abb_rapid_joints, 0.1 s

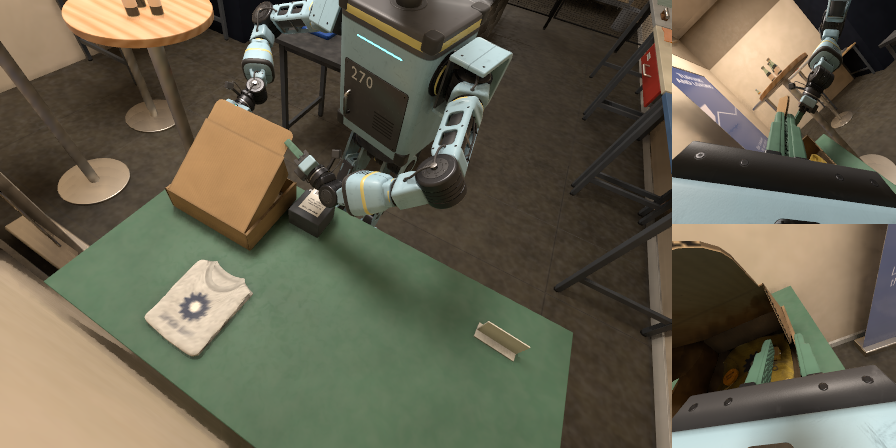R joints 33 72 -61 119 -30 -34 107, 475 -323 165, 93 20 -30, 17 -98 -13, 30. L joints 90 29 -123 98 -125 -48 140, 391 -42 258, -1 -98 19, -54 -15 -83, 2. Torso joints 517. Base. Camera 856 548 900, -46 -36 -81, -72 69 10
T_ROB_R: MoveAbsJ [32.9,71.6,-61.1,118.9,-30.4,-34.0,106.9], vmax, fine, tool0;
T_ROB_R: g_MoveTo 29.7;
T_ROB_L: MoveAbsJ [89.8,29.4,-123.1,98.0,-124.8,-48.2,139.5], vmax, fine, tool0;
T_ROB_L: g_MoveTo 2.0;
Set_torso [517.0];
Set_base [0.0,0.0,0.0];

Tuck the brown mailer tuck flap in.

T_ROB_R: MoveAbsJ [34.9,76.4,-63.2,123.2,-21.5,-33.9,100.8], vmax, fine, tool0;
T_ROB_L: MoveAbsJ [89.8,29.4,-123.1,98.1,-124.7,-48.0,139.6], vmax, fine, tool0;
T_ROB_L: g_MoveTo 0.0;
Set_base [-0.1,-0.1,0.0];
